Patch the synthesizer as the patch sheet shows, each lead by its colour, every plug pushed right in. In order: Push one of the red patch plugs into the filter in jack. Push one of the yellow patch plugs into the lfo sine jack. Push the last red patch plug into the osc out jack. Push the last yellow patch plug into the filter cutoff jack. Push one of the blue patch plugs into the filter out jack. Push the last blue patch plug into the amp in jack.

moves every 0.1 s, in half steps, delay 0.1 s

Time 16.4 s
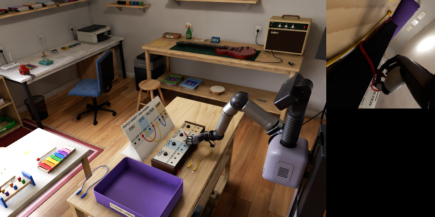C532 R528750559425528560435489425003t513528590i515549592m505538553r491536547e596669534

Rt501492501i499508500m500499504r500499504
Rt501495501i499509500m500499506
Ri500505500m500499506r500499504
Ri500501500m500500505r500499504
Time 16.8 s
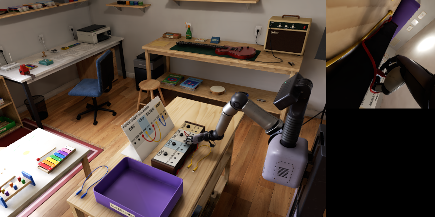C532 R528750559425528560435489425013t514522590i514556591m505537556r491535550e596669534

Rm500500504r500499504
Rr500499503
R503498497
R507494492
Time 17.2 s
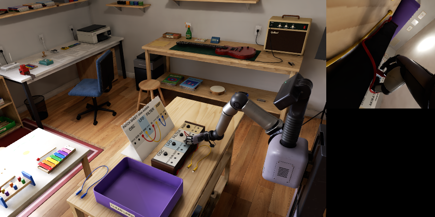C532 R528750559425528560435489425013t514521591i514557591m505536562r491534554e596669534

R512488489r500500501
R521478479497500500500
R531470471494502500500
R528470468486506498500
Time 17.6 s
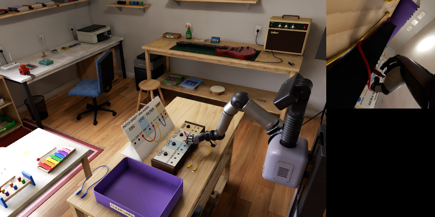C532 R530749557425528560435489425013t514521591i514557591m505536562r491534555e597667533

R519480469476510497500
R508492473467514495500
R504502474461516495500
R500506476459516496500
